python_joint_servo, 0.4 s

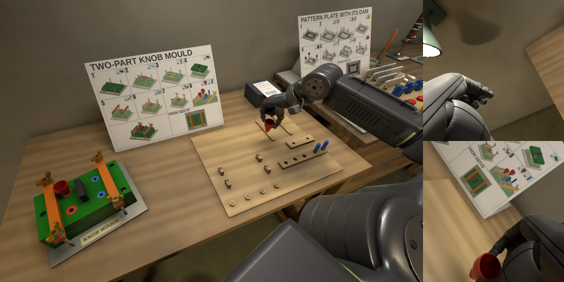R joints 121 113 -114 116 79 -62 2, 379 -493 129, 0 -1 -100, 100 5 0, 17, tips 12 18 104, 13 57 105, 5 36 58, -8 34 51, -18 33 47. L joints -7 119 25 109 104 -63 33, 476 342 345, 0 0 -100, -100 0 0, 81, tips 13 10 103, 18 -89 104, 3 -90 105, -11 -90 102, -24 -88 86. Torso joints 665. Base. Head -38 46. Camera 115 -51 537, 55 -43 -72, -62 -78 0
right.servo_j([2.113, 1.978, -1.997, 2.028, 1.385, -1.088, 0.040])
right.gripper.move(0.017)
right.move_thumb(0.012, 0.018, 0.104)
right.move_index(0.013, 0.057, 0.105)
right.move_middle(0.005, 0.036, 0.058)
right.move_ring(-0.008, 0.034, 0.051)
right.move_little(-0.018, 0.033, 0.047)
left.servo_j([-0.115, 2.072, 0.440, 1.908, 1.810, -1.107, 0.572])
left.gripper.move(0.081)
left.move_thumb(0.013, 0.010, 0.103)
left.move_index(0.018, -0.089, 0.104)
left.move_middle(0.003, -0.090, 0.105)
left.move_ring(-0.011, -0.090, 0.102)
left.move_little(-0.024, -0.088, 0.086)
torso.move(0.665)
base.move(0.000, 0.000, 0.000)
head.move(-0.669, 0.797)

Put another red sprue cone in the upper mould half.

right.servo_j([2.101, 1.652, -2.094, 2.246, 1.188, -1.048, 0.606])
right.gripper.move(0.002)
right.move_thumb(0.013, 0.024, 0.104)
right.move_index(0.014, 0.051, 0.104)
right.move_middle(0.005, 0.036, 0.059)
right.move_ring(-0.008, 0.035, 0.051)
left.servo_j([-0.113, 2.071, 0.440, 1.907, 1.811, -1.108, 0.571])
